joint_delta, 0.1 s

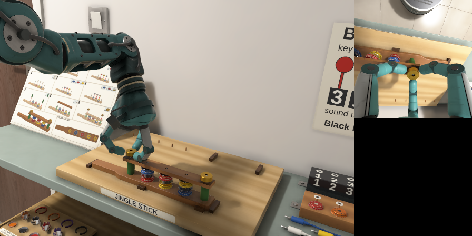R joints 0 33 55 -33 -98 -73, 537 -50 89, 3 9 -100, 32 94 9, 30, tips 0 -24 136, 20 12 136, -20 12 137. Torso joints 827. Base. Camera 17 -461 414, 82 46 -33, 50 -86 5

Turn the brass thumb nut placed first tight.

R497443601488623242501t500500500i500500500m501500499
